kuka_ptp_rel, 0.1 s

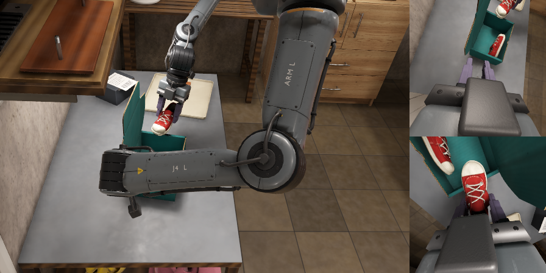R joints -1 41 -57 106 -22 -55 23, 259 -141 134, 21 14 -97, 88 -46 12, 49. L joints 14 46 -40 86 -61 5 7, 368 186 212, -1 -72 -70, -100 0 2, 26. Torso joints 680. Base. Camera 314 908 964, -13 -74 -66, -99 11 8

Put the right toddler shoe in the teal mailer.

R: PTP_REL {A1 2.51, A2 -4.42, A3 -0.20, A4 -3.00, A5 -3.03, A6 -1.33, A7 -1.57}
R: GRIP(37.9)
